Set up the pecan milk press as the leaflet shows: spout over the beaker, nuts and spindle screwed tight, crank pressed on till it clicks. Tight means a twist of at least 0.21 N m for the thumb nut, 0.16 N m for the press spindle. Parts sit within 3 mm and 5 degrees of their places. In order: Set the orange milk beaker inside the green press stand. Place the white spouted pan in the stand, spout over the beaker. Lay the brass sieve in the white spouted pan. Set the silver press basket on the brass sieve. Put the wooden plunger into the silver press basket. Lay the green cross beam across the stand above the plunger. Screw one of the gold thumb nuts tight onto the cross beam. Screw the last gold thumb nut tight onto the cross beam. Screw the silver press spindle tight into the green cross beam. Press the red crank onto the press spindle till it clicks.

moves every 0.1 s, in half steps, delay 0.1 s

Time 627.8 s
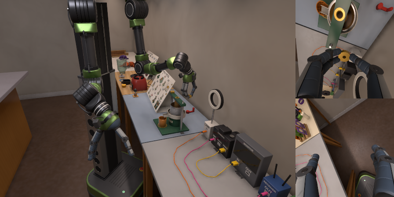C526 R466615374512586450402519510126t500425646i512574647m488574647e423593485 L561618512506599492582500557020t500520645i512483646m488482647e490591569

L457486467504484502500
L475510481
L488522494
L496522501500500503500
L500514503
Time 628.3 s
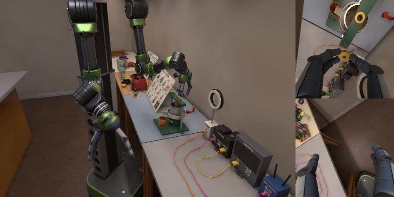C526 R466615374512586450402519510126t500425646i512574647m488574647e423593485 L556619508505600494578500563020t500520645i512483646m488482647e491591567

hold
hold
L498500501
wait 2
L494506512499500498500
L488514521
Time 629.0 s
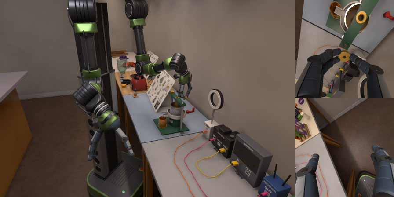C526 R466615374512586450402519510126t500425646i512574647m488574647e423593485 L556620508505600494578500563020t500520645i512483646m488482647e490591567

L487520519
L492522513
L495520506
L498520504
L500518503
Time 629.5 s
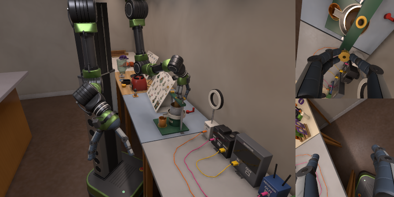C526 R465615374512586450402519510126t500425646i512574647m488574647e423593485 L554624510506600493578500563020t500520645i512483646m488482647e488592570

L500518503
L498516501
L498514501500502500500
L498508501500516500500
L500504503499532498500
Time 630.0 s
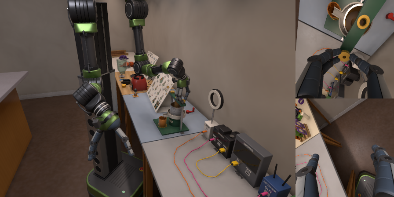C526 R466615374512586450402519510126t500425646i512574647m488574647e423593485 L554628510505600493578500562020t500520645i512483646m488482647e487592571

L500500500499544498500
L500500500500548500500
L500500500500550500500
L498500501500550500500
L498500501499550498500
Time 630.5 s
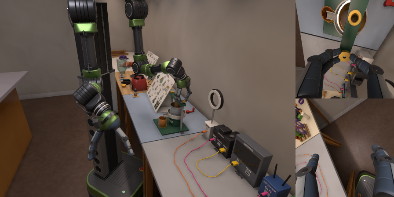C526 R466615374512586450402519510126t500425646i512574647m488574647e423593485 L554628510503600492593500536020t500520645i512483646m488483647e484592575

L498500501499550498500
L498500501499550498500
L498500501500550500500
L498500501500550500500
L498500501500550500500
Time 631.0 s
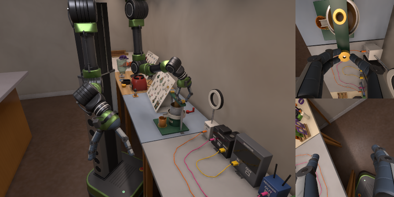C526 R466615374512586450402519510126t500425646i512574647m488574647e423593485 L554628510500600491600500502020t500520645i512483646m488483647e482593579

L498500501500550500500
L498500501499550498500
L498500501499550498500
L498500501499548498500
L498500501500534500500
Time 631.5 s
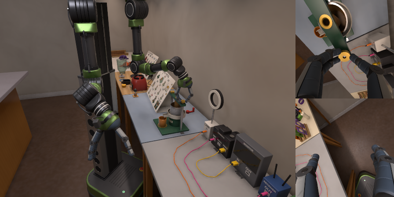C526 R466615374512586450402519510126t500425646i512574647m488574647e423593485 L554628510498600492594500467020t500520645i512483646m488483647e480593581

L498500501500520500500
hold
hold
hold
hold
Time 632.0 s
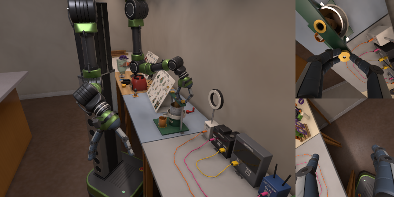C526 R466615374512586450402519510126t500425646i512574647m488574647e423593485 L554628510497600492590500456020t500520645i512483646m488483647e480593581

L496500501500496500500t500492497i500506498m500507497
L492498503503494500500t500499500i500501500m500501500
L483498504507486500500t500501500i500498500m500499500
L476496504511478502500t500502500i500497500m500497500
L469496507514472502500t500502499i500495500m500495500
L467496506514468502500t500504499i500491500m500490500
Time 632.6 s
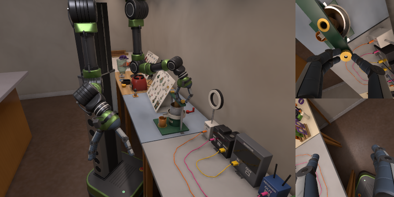C526 R466615374512586450402519510126t500425646i512574647m488574647e423593485 L553628510497600496593501463029t500528646i512481646m488481647e481593581

L464496494511468502500t500510499i500484501m500483500
R497498502 L463498479507466503500t500512499i500482501m500482500
L462498473504464502500t500509498
L460500474501464502500
L459500483500464500500
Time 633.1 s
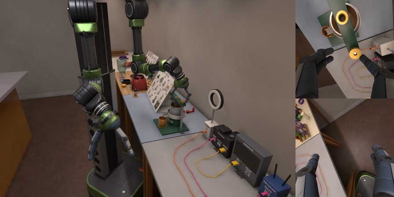C526 R465615374512586450402519510126t500425646i512574647m488574647e423593485 L546628508496600501599504486070t500549645i512462647m488461647e483592578

L459500494500464500500t500496501
L464500508500464500500t500493501i500499500
L470500523501464502500t500490501
L484500536501462502500t500489501
L498500543501460502500t500493501
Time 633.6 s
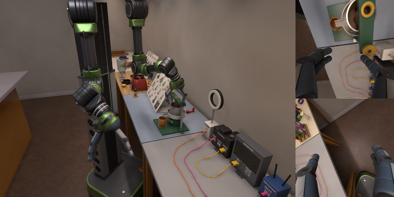C526 R465616373512586451402519510126t500425646i512574647m488574647e423593485 L539627505496600499600504509066t500543645i512460647m488460647e482592578

L517500535500460500500
L530500523500462500500t500501500
L540500509500466500500t500502500
L544498496500470500500t500504500
L543498485t500507500
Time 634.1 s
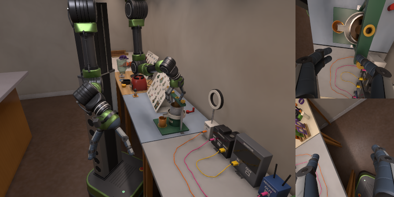C526 R466615374512586450402519510126t500425646i512574647m488574647e423593485 L543628511496600498594505535059t500536645i512460647m488460647e484592575

L540498474t500508500
L530498462t500506500
L513498456t500501500
L492498457
L475498464t500498500
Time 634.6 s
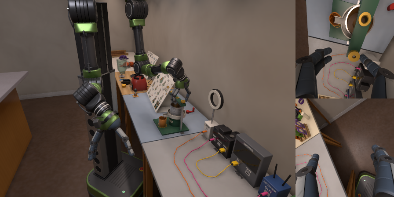C526 R466615374512586450402519510126t500425646i512574647m488574647e423593485 L549628504496600498591505540069t500546645i512460647m488460647e489591568

L462498478500500500500t500497500
L455498492t500495500
L455500509t500493500
L455500527t500492500
L468500545t500493500
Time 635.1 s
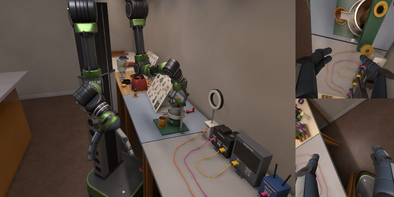C526 R466615374512586451402519510126t500425646i512574647m488574647e423593485 L543628500496600497592504539067t500544645i512460647m488460647e487591569

L482500554
L506500550
L523500540t500502501
L536502526t500503501
L544500513t500506501
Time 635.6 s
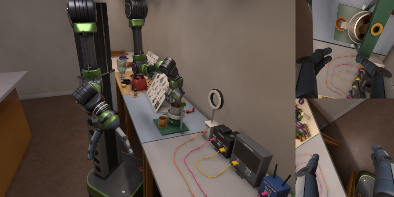C526 R465615375512586450402519510126t500425646i512574647m488574647e423593485 L541628509496600498591505540058t500535645i512460647m488460647e484592575

L545500495t500510500
L542500483t500510500
L530498477t500508500
L516500484t500503500
Lt500500499
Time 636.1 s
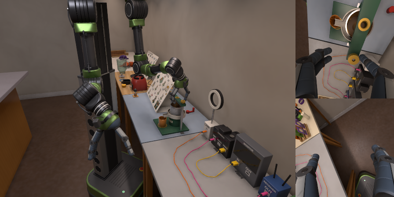C526 R466615374512586450402519510126t500425646i512574647m488574647e423593485 L549628508496600498591505541069t500546646i512460647m488460647e487592571

L498498501t500496500
hold
Lt500496500
Lt500496500
Lt500495500
